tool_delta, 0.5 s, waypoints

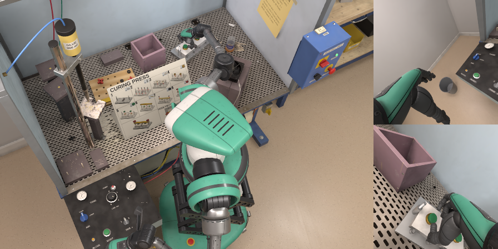R 53 1689 1556, -1 100 2, -76 -2 65, 21, tips 16 22 107, 17 72 108, 6 43 74, -10 39 65, -21 40 58. L -192 1503 350, 0 100 0, 99 0 17, 96, tips 15 12 123, 21 -106 124, 4 -106 125, -13 -107 122, -28 -104 102. Base. Camera 1758, 3 86 52, 100 -4 0

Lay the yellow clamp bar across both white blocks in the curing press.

R551507441496500467501i500500500m500500501r500501501l500500501 L500500500
